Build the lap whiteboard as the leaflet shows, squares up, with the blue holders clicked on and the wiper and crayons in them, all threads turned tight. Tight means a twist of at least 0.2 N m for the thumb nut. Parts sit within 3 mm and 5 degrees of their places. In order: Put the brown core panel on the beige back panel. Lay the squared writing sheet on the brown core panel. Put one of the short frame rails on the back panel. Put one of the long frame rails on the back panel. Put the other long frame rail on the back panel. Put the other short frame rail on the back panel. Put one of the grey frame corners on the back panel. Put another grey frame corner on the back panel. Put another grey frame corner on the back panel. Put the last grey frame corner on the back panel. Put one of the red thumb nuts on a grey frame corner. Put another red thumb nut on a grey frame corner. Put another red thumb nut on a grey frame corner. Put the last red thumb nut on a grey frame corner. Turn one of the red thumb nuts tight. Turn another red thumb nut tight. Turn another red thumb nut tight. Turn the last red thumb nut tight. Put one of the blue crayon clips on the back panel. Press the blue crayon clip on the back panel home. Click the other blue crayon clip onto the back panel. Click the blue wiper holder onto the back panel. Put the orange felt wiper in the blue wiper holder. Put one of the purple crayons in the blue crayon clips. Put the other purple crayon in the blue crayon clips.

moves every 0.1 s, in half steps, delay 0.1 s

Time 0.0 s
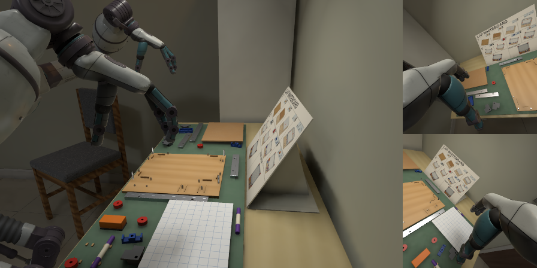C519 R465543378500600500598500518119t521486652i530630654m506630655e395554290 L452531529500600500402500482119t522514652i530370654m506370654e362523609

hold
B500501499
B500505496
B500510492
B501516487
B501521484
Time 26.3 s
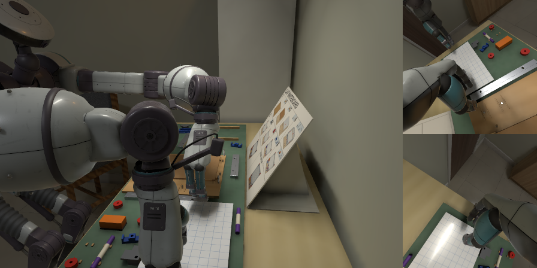C519 R487592348508586550487550415040t521528654i530588654m506588654e371529336 L496595415504597526514474595040t521472653i530412655m505412654e454543527

L500514500
L500526500
L502530500
L502520500
L500516500
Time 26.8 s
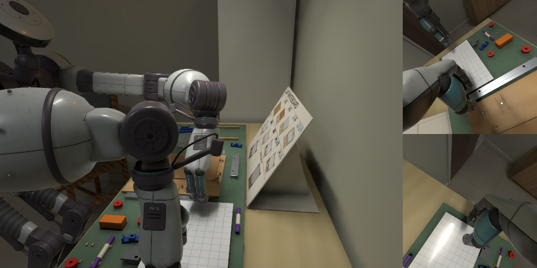C519 R487592348508587550487550414040t521528654i530588654m506588654e371529336 L496599415504597526514474596040t521472653i530412655m505412654e453546527

L498512502
L500510502
L500510502
L500512502
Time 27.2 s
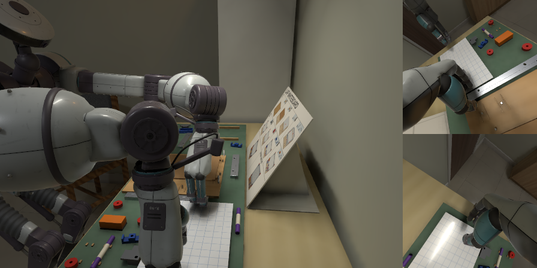C519 R487592348508586550487550414040t521528654i530588654m506588654e371529336 L496601416504597526514474596040t521472653i530412655m505412654e453548527

L500510502i500499500
L502506502
L500504500
L500504500
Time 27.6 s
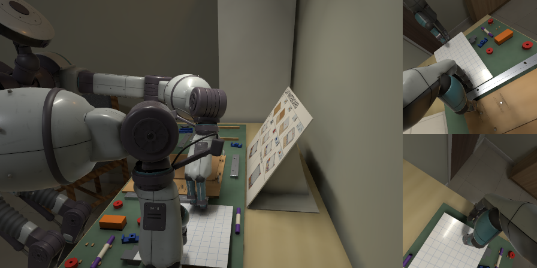C519 R487592348508586550487550414040t521528654i530588654m506588654e371529336 L496603416504597526514474596040t521472653i530412655m505412654e453548527

hold
hold
hold
R503504508508500499500 Li501498500
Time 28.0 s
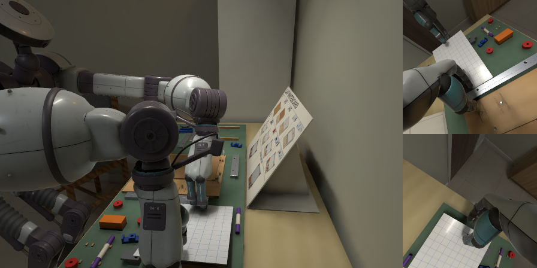C519 R487592348508586550487550414040t521528654i530588654m506588654e371529336 L496603416504597526514474596040t521472653i530412655m505412654e453549527

R506508517518500497500
R507508523526500496500
R507504523528500496500 Li500498500
R505504520526500496500
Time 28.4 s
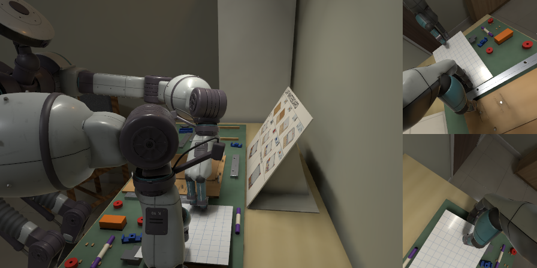C519 R488593353509579560488561422040t521528654i530588654m506588654e371532335 L496603416504597526514474596040t521472653i530412654m505412654e453549527

R503502518522500497500 L500500500
R502494512514500498500 L500494500
R501486506508500499500 L500488500
R501474506 L500480500
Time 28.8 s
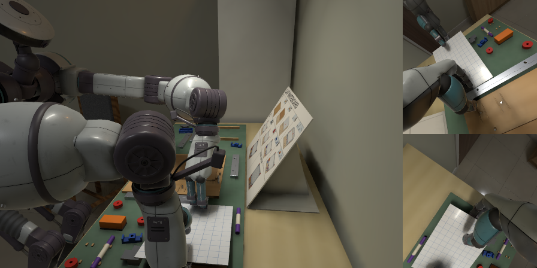C519 R489592356510571570489571430040t521528654i530588654m506588654e370533335 L496602416504597526514474596041t521472653i530411654m505412654e453548527

R501464506504500499500 L503470504i500501500
R502452512504500499500 L505448518502498498500e506464513
R502442516506500499500 L506432531e508456527
R501434522 L509434547e508464541
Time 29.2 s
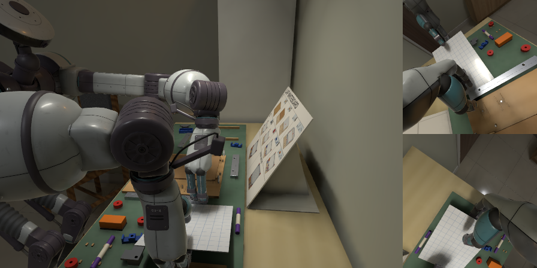C519 R489584358511569572489573432040t521528654i530588654m506588655e371531335 L497594418505596526513473595040t521472653i530411654m505412654e454542530

R504434526504500499500 L508450555e507480548
R506442529 L507468548e506488540
R506448527 L504482530e504492526
R503460522 L502494514
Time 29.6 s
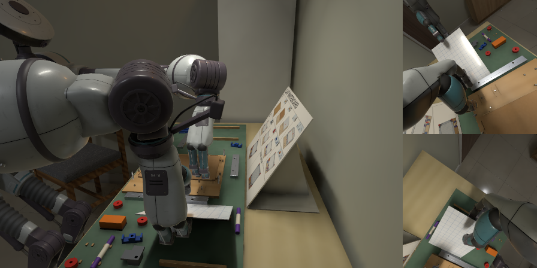C519 R490571364511567573490574434040t521528654i530588654m506588655e372527336 L498585428505596526513474596040t521472653i530412654m505412654e455539539

R502472516
R501484510
R501494506
R500498502
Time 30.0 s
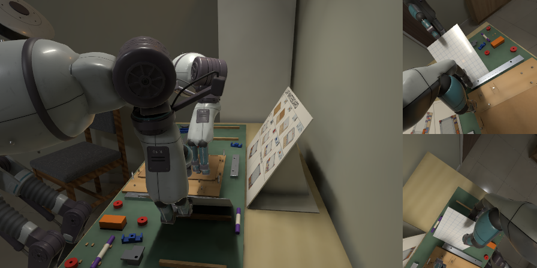C519 R490566366511567573490574434040t521528654i530588654m506589655e373526337 L498584429505596526513473595040t521472653i530412654m505412654e456539539

hold
hold
R500500500500498500500t500505500i500497500m500496500 L500486514500498500500
Rt500506500i500495500m500495500 L499474533498492500500
Rt500506500m500495500 L496474569494484501500
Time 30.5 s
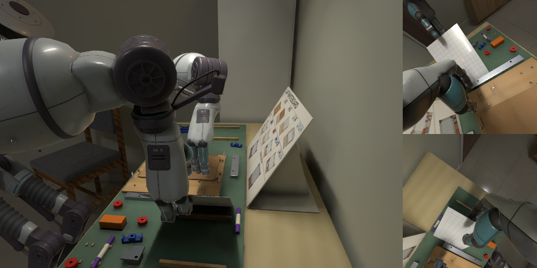C519 R490566366510567574490574434037t521530654i530587655m506587655e373526337 L498583430504596527512473596040t521472653i530412654m505412654e456538542

Rt500506500i500495500m500495500 L490486602492478501500e498504626
Rt500505500i500495500m500495500 L490494627492474501500e489508649
Rt500505500i500495500m500494500 L489496633490470501500e478512657
Rt500505500i500495500m500494500 L487500633490470501500e468516656
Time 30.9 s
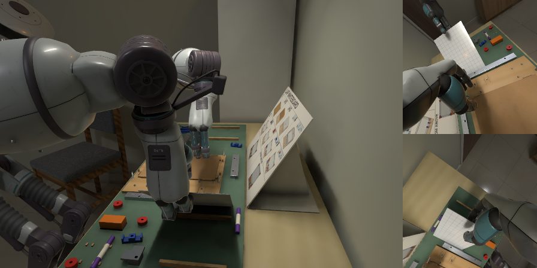C519 R490566367510567574490574434023t522537654i530581655m506581655e373526337 L496580451501598522496478598040t521472653i530412654m505412654e454539571

Rt500505500i500495500m500494500 L487500633490470501500e460514647
Rt500505500i500495500m500494500 L487500633492470501500e451514640
Rt500506500i500495500m500494500 L487502635492470501500e442512635
Rt500506500i500495500m500494500 L487500635492472499500e432508635
